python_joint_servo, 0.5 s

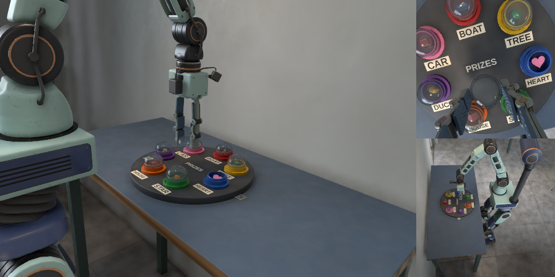R joints 6 20 3 129 0 31 -2, 397 -22 117, 0 1 -100, -3 -100 -1, 50. Torso joints 416. Base. Camera -154 -673 412, 66 68 -33, 73 -69 4
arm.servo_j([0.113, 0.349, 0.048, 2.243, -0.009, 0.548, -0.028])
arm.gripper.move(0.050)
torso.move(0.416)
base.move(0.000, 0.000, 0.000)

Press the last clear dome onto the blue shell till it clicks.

arm.servo_j([0.336, 0.448, 0.010, 2.168, -0.009, 0.522, -0.286])
arm.gripper.move(0.043)
